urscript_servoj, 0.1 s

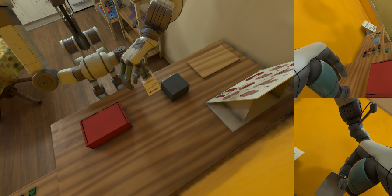R joints 35 10 -85 99 -79 -84 91, 525 205 171, 93 3 -35, 35 1 94, 0, tips 21 48 153, 30 64 154, 6 65 154. L joints 47 56 -48 115 85 -38 -23, 611 109 276, 21 -37 -91, -44 79 -42, 23, tips 21 -36 154, 30 -80 155, 6 -80 155. Torso joints 562. Base. Camera 952 35 688, -49 18 -85, 50 86 -11
servoj([0.6101, 0.1804, -1.4914, 1.7251, -1.3797, -1.4596, 1.5900]) # right
rq_move(255) # right
set_thumb([0.021, 0.048, 0.153]) # right
set_index([0.030, 0.064, 0.154]) # right
set_middle([0.006, 0.065, 0.154]) # right
servoj([0.8289, 0.9799, -0.8377, 2.0085, 1.4900, -0.6611, -0.3996]) # left
rq_move(205) # left
set_thumb([0.021, -0.036, 0.154]) # left
set_index([0.030, -0.080, 0.155]) # left
set_middle([0.006, -0.080, 0.155]) # left
set_torso([0.562])
set_base([0.000, 0.000, 0.0000])

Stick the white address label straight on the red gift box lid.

servoj([0.6106, 0.2978, -1.4759, 1.8127, -1.3753, -1.4565, 1.6073]) # right
rq_move(254) # right
set_thumb([0.022, 0.057, 0.150]) # right
set_index([0.029, 0.058, 0.152]) # right
set_middle([0.007, 0.062, 0.153]) # right
servoj([0.8283, 0.9273, -0.8672, 1.9956, 1.4054, -0.6500, -0.3534]) # left
rq_move(210) # left
set_thumb([0.021, -0.036, 0.153]) # left
set_index([0.030, -0.077, 0.155]) # left
set_middle([0.006, -0.079, 0.155]) # left
set_base([0.000, 0.000, 0.0001])
